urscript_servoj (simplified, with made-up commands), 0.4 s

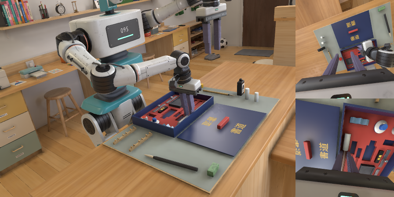R joints 73 16 -84 87 -103 82 160, 463 5 35, 0 15 -99, -100 0 0, 18. L joints 111 21 -91 72 106 -102 42, 522 119 294, 0 1 -100, -17 -98 -1, 49. Torso joints 355. Base. Camera 1000 -792 554, -64 66 -41, 75 65 -14
right: servoj([1.2771, 0.2834, -1.4625, 1.5160, -1.8020, 1.4363, 2.7855])
right: rq_move(220)
left: servoj([1.9355, 0.3725, -1.5939, 1.2525, 1.8574, -1.7832, 0.7304])
left: rq_move(157)
set_torso([0.355])
set_base([0.000, 0.000, 0.0000])

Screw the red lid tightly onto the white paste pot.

right: servoj([1.3222, 0.2873, -1.4307, 1.5402, -1.7625, 1.4867, 2.8015])
left: servoj([1.9060, 0.4615, -1.6130, 1.4119, 1.8458, -1.7282, 0.9789])
set_base([0.000, 0.000, -0.0002])
